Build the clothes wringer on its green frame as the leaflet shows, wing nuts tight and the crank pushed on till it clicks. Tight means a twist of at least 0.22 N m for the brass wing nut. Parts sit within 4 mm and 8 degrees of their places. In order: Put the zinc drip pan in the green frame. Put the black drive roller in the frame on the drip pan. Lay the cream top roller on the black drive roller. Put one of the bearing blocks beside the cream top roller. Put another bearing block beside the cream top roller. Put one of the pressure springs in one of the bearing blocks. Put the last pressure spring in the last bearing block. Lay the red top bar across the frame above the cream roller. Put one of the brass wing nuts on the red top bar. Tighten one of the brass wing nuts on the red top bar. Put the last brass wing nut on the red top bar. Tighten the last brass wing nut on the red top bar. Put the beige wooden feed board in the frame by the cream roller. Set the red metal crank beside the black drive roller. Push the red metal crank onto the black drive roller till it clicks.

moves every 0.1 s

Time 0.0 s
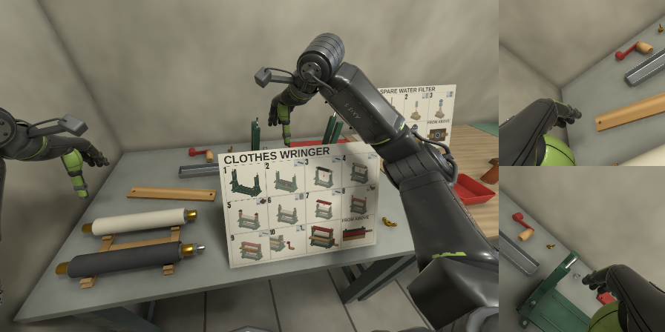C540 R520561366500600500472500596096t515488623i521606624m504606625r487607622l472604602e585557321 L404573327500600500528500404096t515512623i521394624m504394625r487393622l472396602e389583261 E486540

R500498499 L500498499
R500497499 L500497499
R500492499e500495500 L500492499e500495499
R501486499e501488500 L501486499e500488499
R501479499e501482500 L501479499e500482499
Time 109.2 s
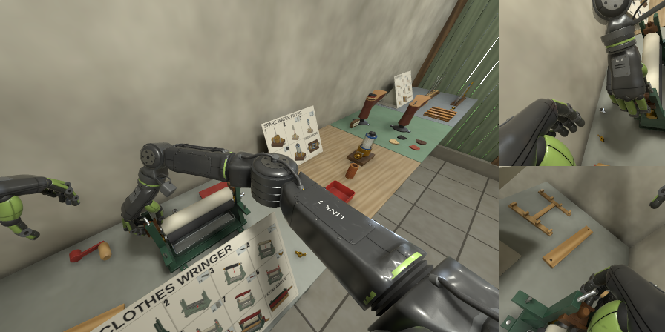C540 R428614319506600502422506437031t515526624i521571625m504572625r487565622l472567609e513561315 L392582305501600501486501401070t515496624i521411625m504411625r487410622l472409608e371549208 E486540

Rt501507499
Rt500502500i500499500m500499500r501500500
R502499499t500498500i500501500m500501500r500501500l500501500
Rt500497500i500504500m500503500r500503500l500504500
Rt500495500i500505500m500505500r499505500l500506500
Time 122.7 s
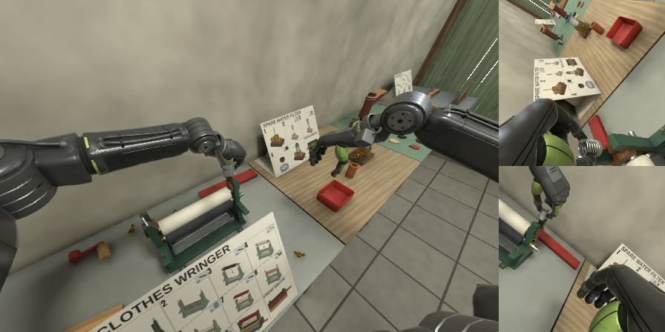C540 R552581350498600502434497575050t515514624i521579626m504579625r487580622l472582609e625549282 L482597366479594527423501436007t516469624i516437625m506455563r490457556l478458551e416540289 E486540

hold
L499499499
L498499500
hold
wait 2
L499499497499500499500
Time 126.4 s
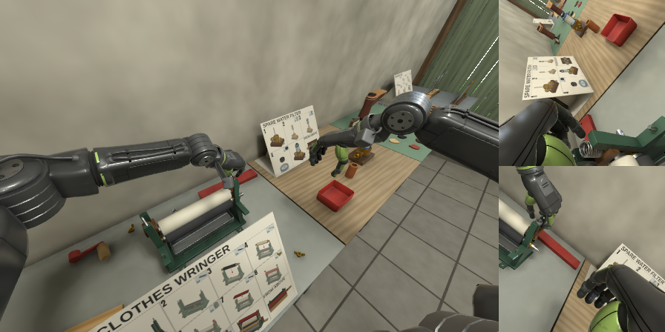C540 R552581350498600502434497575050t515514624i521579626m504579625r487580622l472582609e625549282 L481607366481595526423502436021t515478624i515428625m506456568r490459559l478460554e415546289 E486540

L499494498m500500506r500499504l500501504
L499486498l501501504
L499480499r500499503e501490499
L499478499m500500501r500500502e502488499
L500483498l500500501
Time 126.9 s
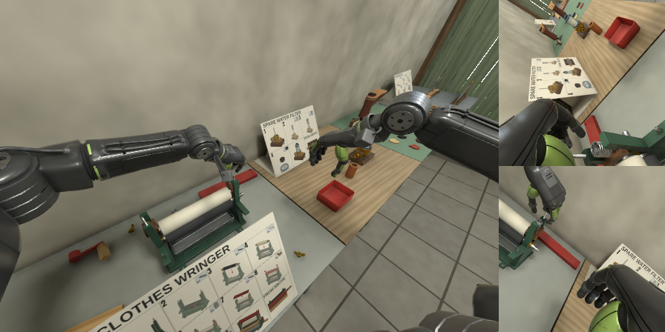C540 R552581350498600502434497575050t515514624i521579626m504579625r487580622l472582609e625549282 L481600366481595526423502436022t515479624i515428625m506456573r490458564l479461559e415542289 E486540

L500491498r500501501
L499497499r500501501
hold
hold
Lr500500501
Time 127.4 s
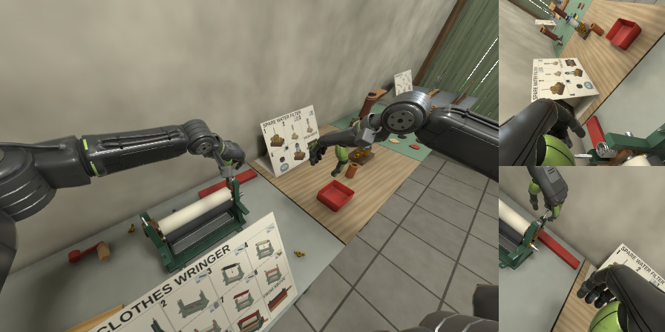C540 R552581350498600502434497575050t515514624i521579626m504579625r487580622l472582609e625548282 L481598366481595526423502436022t515479624i515428625m506456574r490460566l479461560e415541288 E486540

L499496499t500504500i499496500
L494485505500498499500
L488472511501496498500t500504500i500496500
L483462516501493496500
L479457518500491494500
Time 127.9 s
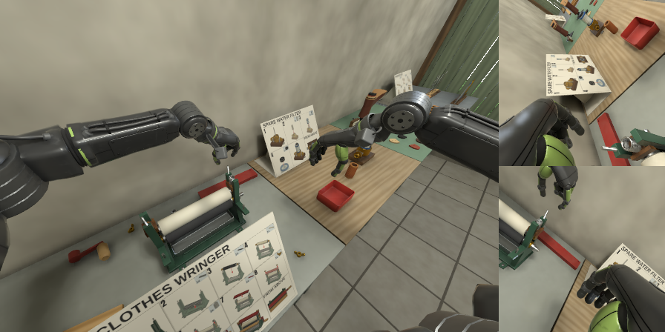C540 R552581350498600502434497575050t515514624i521579626m504579625r487580622l472582609e625549282 L476586371483595525429506430028t515483624i515423625m506456574r490460566l479461560e414538287 E486540

L475456518500489493500e498487496
L470459516499488493500e498486496
L465467512499489493500
L462476509499489493500
L458489505498489493500
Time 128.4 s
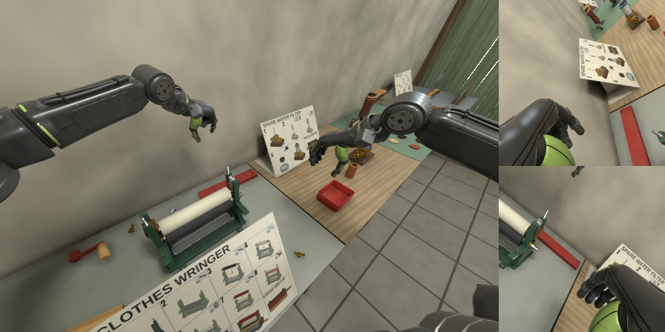C540 R552581350498600502434497575050t515514624i521579626m504579625r487580622l472582609e625549282 L458569378491597521446513417029t515483624i515423625m506456574r490460566l479461560e410533284 E486540

L457500501498489493500
L457514497498488493500
L458523494497487492500e474513485
L461532491497487491500e475515486
L465537490497487491500e476518484
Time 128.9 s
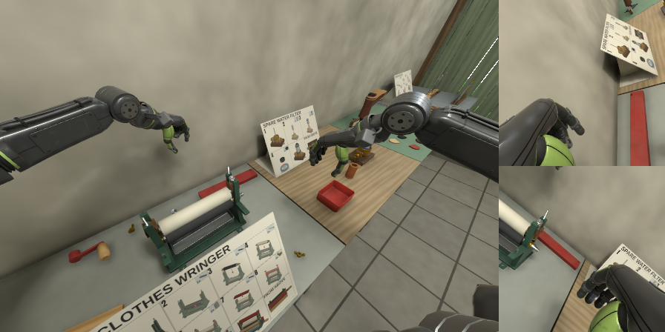C540 R552581350498600502434497575050t515514624i521579626m504579625r487580622l472582609e625549282 L437581375502599515469515406029t515483624i515423625m506456574r490460566l479461560e397539276 E486540

L469541490496487491500
L471543490496487490500
L474544490497488491500
L477546490496488491500
L480547491496488491500e492521493
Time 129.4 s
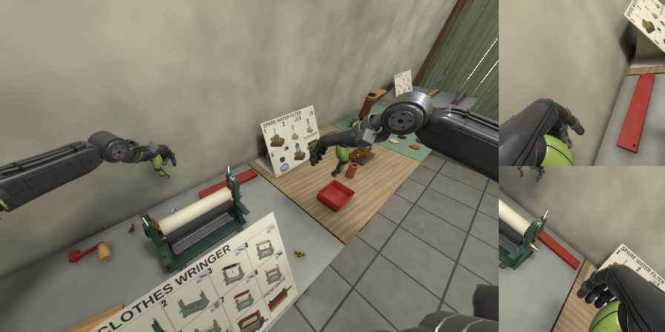C540 R553581351498600502434497575050t515514624i521579626m504579625r487580622l472582609e625549282 L424606370517598511494512401029t515483624i515423625m506456574r490460566l479461560e388551269 E486540

L481547491496489492500
L482548491496490492500
L485549492496491492500
L487549493496492493500
L489548493496492494500e506525502
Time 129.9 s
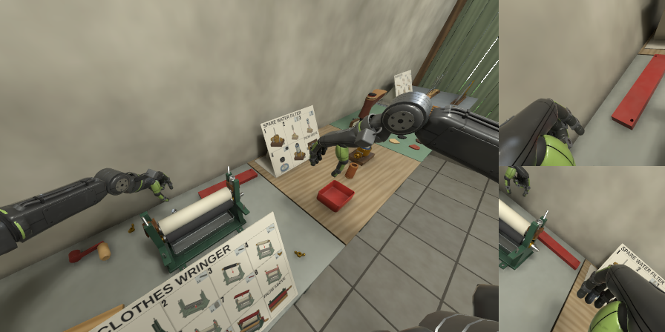C540 R553581351498600502434497575050t515514624i521579626m504579625r487580622l472582609e625549282 L416633365529595508512504401029t515483624i515423625m506456574r490460566l479461560e387564267 E486540

L493540495497494495500e507521502
L496529497498496496500e508518504
L498515498
L499503499
hold
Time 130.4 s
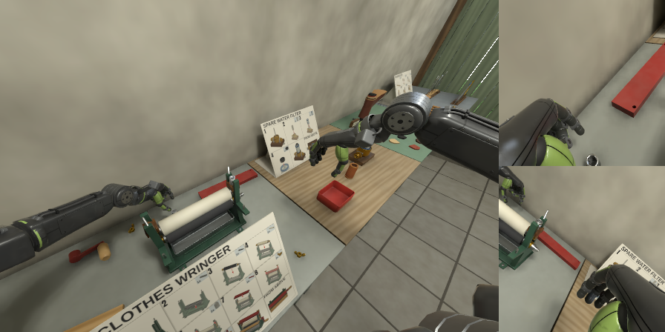C540 R552581350498600502434497575050t515514624i521579626m504579625r487580622l472582609e625549282 L415645365533594507517501402029t515483624i515423625m506456574r490460566l479461560e389571267 E486540

hold
L499510499500500499500
L498522500500500498500
L499527500
L499525500
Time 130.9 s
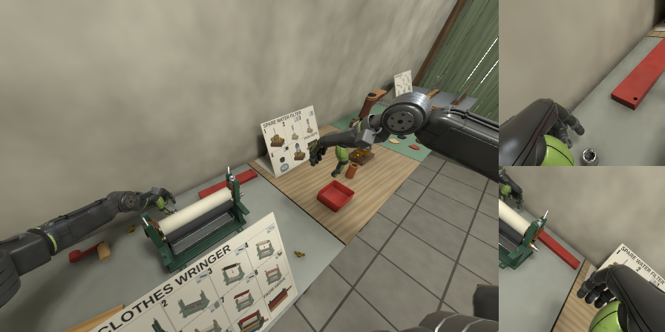C540 R553581351498600502434497575050t515514624i521579626m504579625r487580622l472582609e625549282 L414654365535593507517500402029t515483624i515423625m506456574r490460566l479461560e392577268 E486540

L500520499501500500500
L500514498
L500507498
hold
hold
Lt501494500i500504500
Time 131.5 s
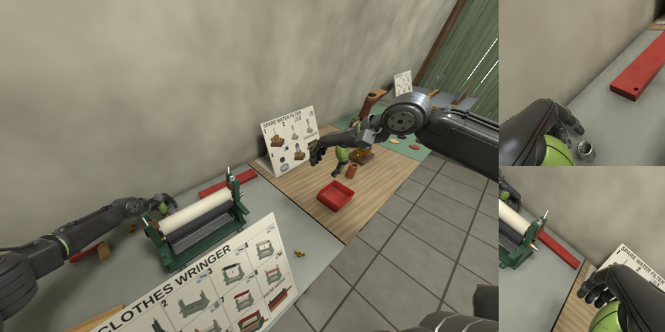C540 R552581350498600502434497575050t515514624i521579626m504579625r487580622l472582609e625549282 L414660365535593507517501402029t515483624i515423625m506456574r490460566l479461560e396583269 E486540

hold
Lt500495500i500504500
Lt500496500i500504500
Li500504500
Lt500497500i500504500
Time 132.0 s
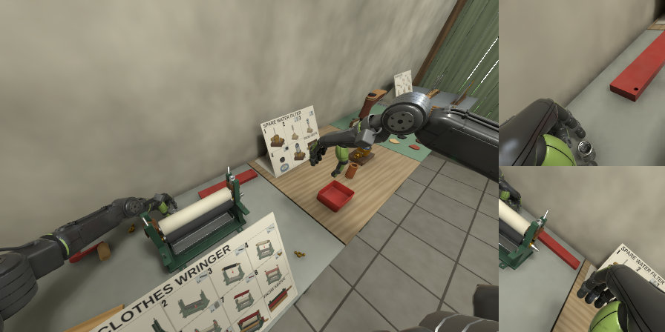C540 R552581351498600502434497575050t515514624i521579626m504579625r487580622l472582609e625549282 L414660365535594507517501402018t515476624i515429625m506456574r490460566l479461560e396583269 E486540

Lt500497500i500504500
Lt500497500i500504500
Lt500497500i500504500
Lt500496500i500504500
Li500504500
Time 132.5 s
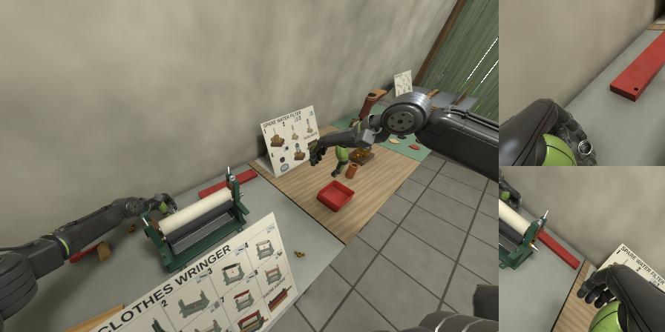C540 R552581351498600502434497575050t515514624i521579626m504579625r487580622l472582609e625549282 L414660365535594507517501402011t516472624i516435625m506456574r490460566l479461560e396583269 E486540

Lt500496500i500504500
Lt500499500i500502500
Lt500494498i501507498m500500499r500500498l500499499
Lt501488496i502512496m500500497r500500497l501500497
Lt501486496i502513496
